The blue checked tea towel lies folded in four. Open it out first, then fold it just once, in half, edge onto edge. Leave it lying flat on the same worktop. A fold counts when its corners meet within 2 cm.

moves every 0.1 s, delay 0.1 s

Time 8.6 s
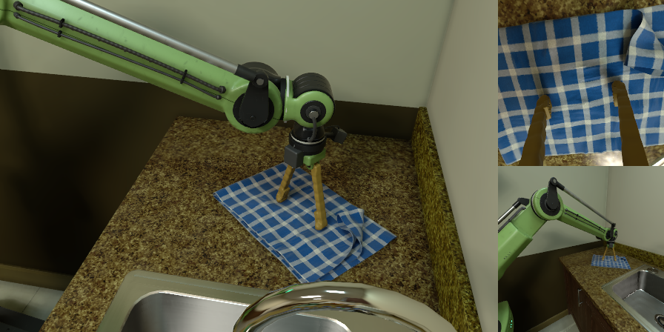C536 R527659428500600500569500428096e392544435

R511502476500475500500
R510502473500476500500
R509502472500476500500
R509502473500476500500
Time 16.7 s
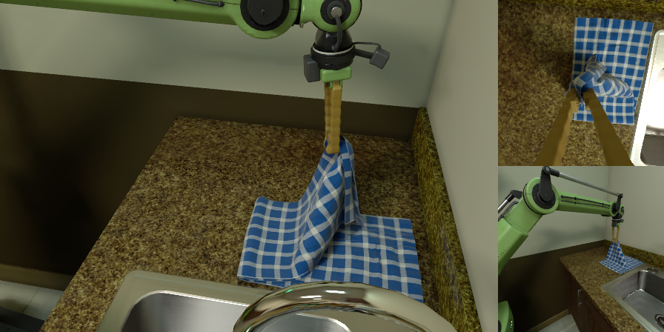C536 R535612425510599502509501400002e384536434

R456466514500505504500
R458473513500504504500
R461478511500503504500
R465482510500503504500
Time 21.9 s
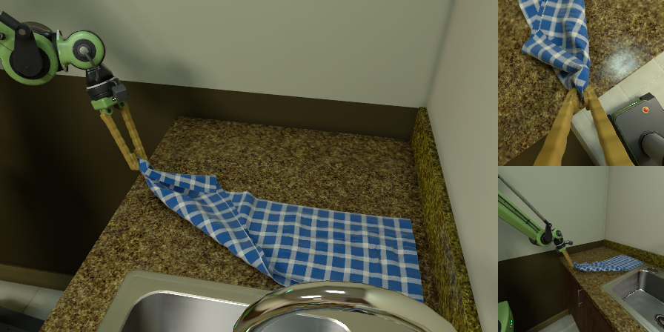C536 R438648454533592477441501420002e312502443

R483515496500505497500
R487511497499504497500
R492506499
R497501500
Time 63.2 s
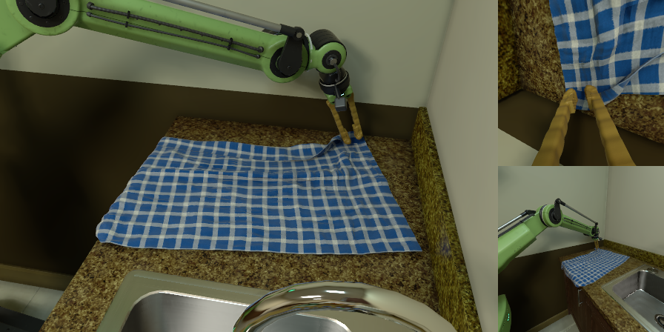C536 R566655496538592512409539484013e405555462

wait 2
R498497502492493499500
R498496500489483498500
R498495499487476497500
R499494498487473496500
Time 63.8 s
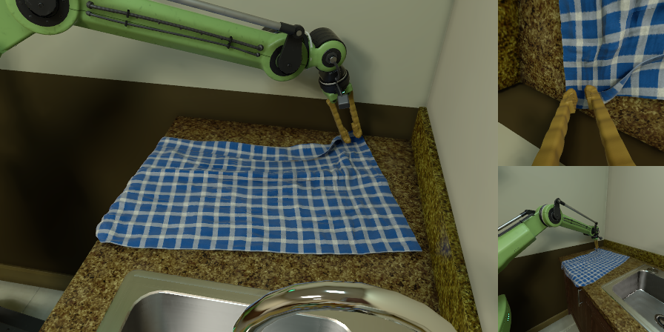C536 R566654496537592511413539470013e405554462

R499491501488471496500
R499490504489470496500
R499489507490472496500
R499489507491474496500
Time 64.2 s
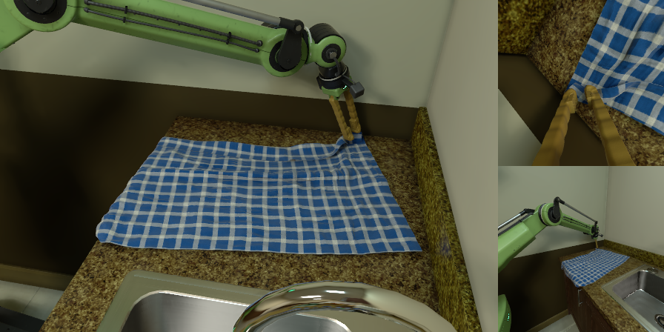C536 R566651497538592512437534430013e404553462

R499491506492478497500
R499493505494483497500
R499495503497491498500
hold
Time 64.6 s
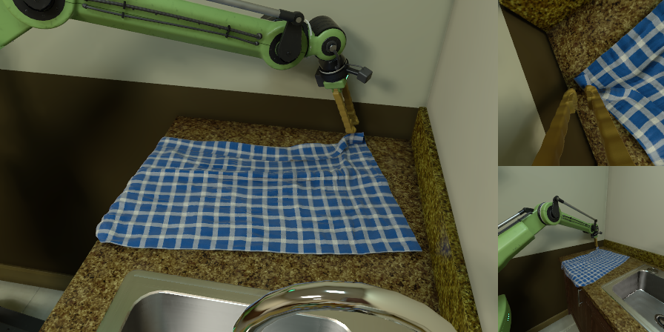C536 R566648499538592514466527410013e403552462

hold
hold
R498497491498495501505
R496496480495488501513
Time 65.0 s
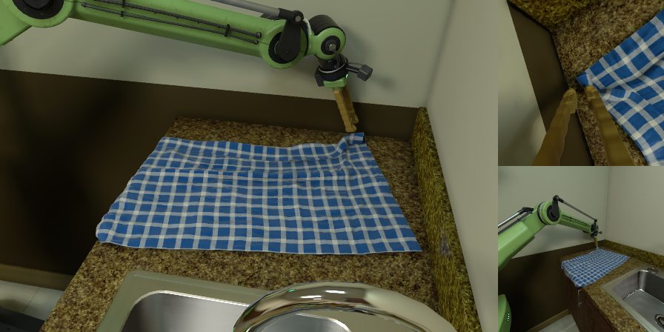C536 R565648499538592514469526409013e403551462

R493494468492482501500
R492492461490478502523
R491492453489473502500
R490494447489470503519
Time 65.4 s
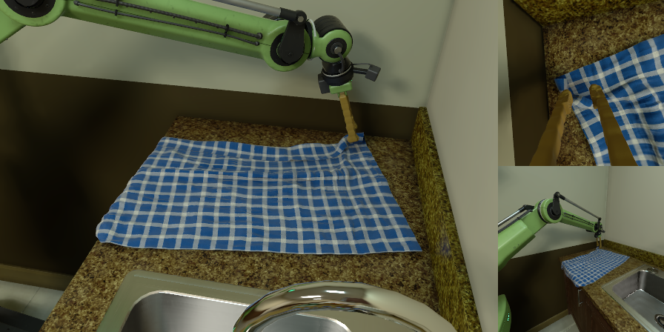C536 R563645484532594512497514401032e403549457

R489495445489468503500
R489497445490467504516
R489498445490467504500
R489499445490467504518
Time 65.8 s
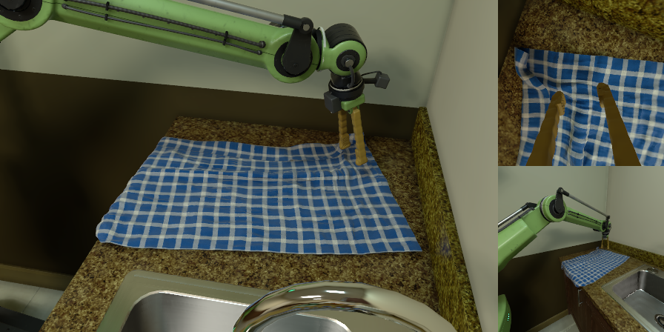C536 R558644460521597511544500410055e403547447

R489499446491467504500
R490500445491467504516
R490503447492468504500
R490507450493469504513
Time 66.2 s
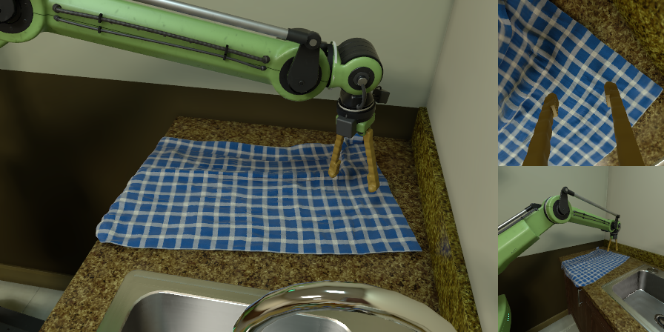C536 R554645435511599506582494444077e404548437

R491509455494472504500
R492511460495474504509
R494511467497478504500
R494509472497482504505
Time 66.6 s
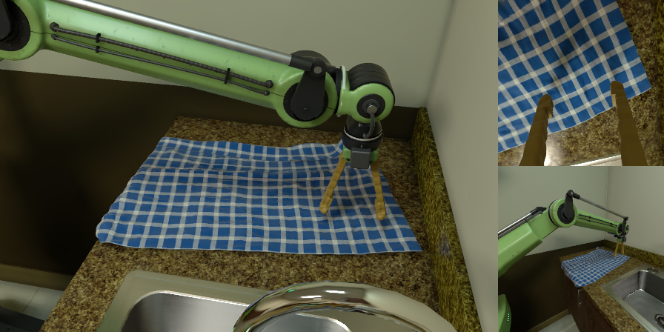C536 R550650416504600502598497482093e406552429

R495506478497486503500
R497504484498490502500
R499502491499494501500
R499500498
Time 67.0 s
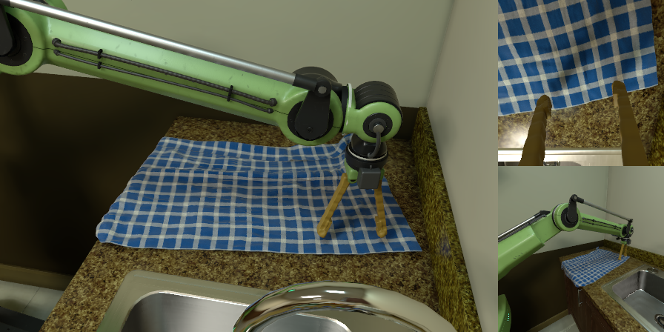C536 R548653407499600500600501502096e408556425

hold
hold
hold
hold
R500498500
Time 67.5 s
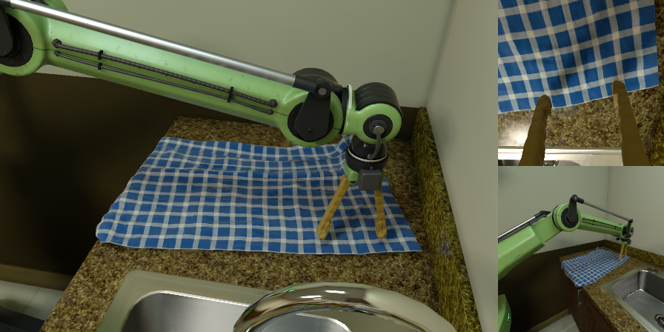C536 R548653407499600500600501503096e408557425

hold
R500498501
hold
R500498500
hold
R500503500
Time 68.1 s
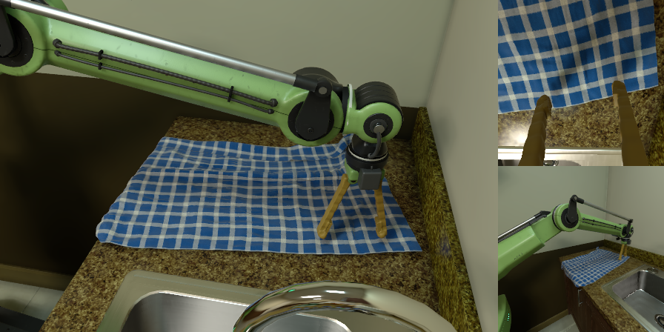C536 R548653407499600500600501502096e408557425

R500512500
R501516500
R501515500
R499509496500501499500
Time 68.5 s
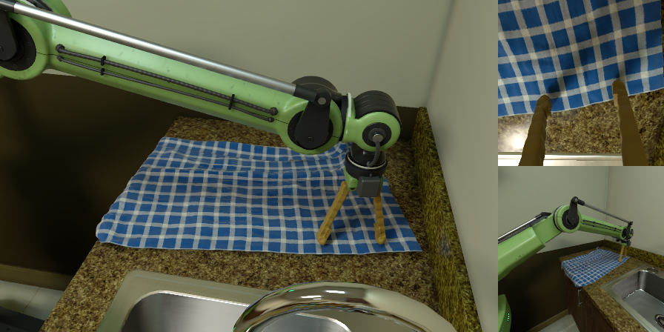C536 R548657407499600500600501502096e409559425

R497503488500503499500
R496502479500505500500
R495502472500507500500
R493502468500508500500
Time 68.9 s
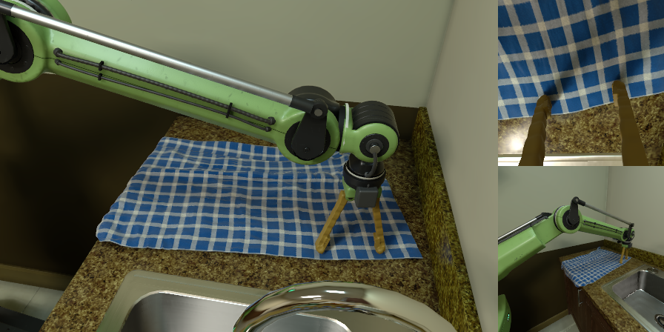C536 R547659403500600500600500498096e408559423

R493502467500508500500
R493502469500507499500
R494502471500507499500
R495502476500506500500
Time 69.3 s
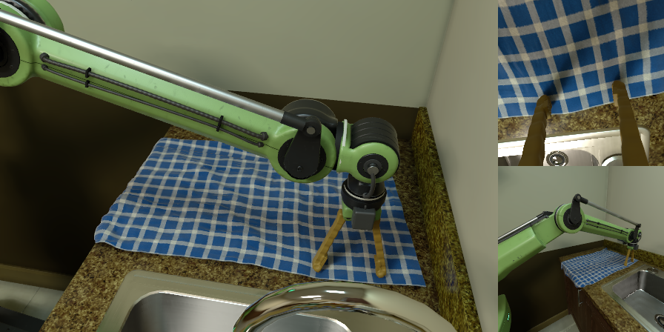C536 R544659389500600500599500487096e407557417

R496502481500504500500
R497498486500503499500
R499491493
R500483498
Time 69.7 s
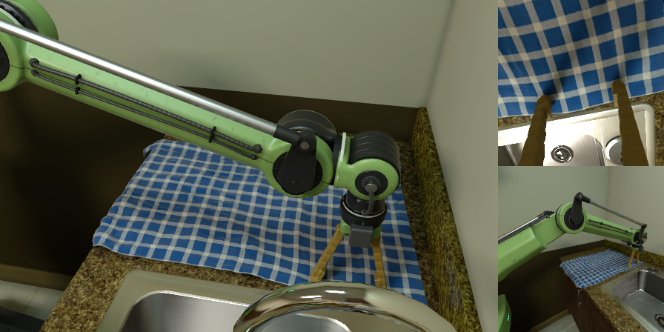C536 R543659381500600501598500480096e406557413

R499477500
R499478500
R500481500
R500488501
